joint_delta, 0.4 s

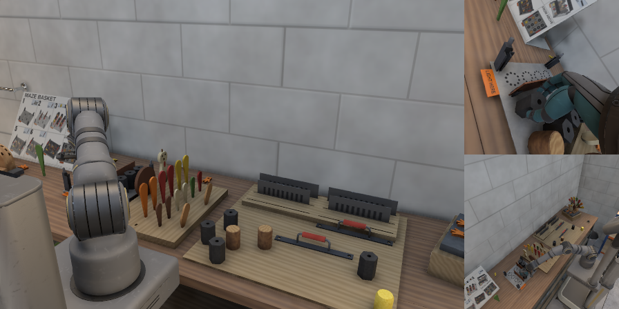R joints -44 56 7 68 -41 26 50, 486 445 73, 0 0 -100, 88 48 0, 39, tips 13 12 105, 18 63 105, 3 64 105. Torso joints 584. Base. Camera -416 -491 657, 85 38 -38, 41 -91 1

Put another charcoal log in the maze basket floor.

R509480513502508518483503t500499500i500504500m500504500 B500500500
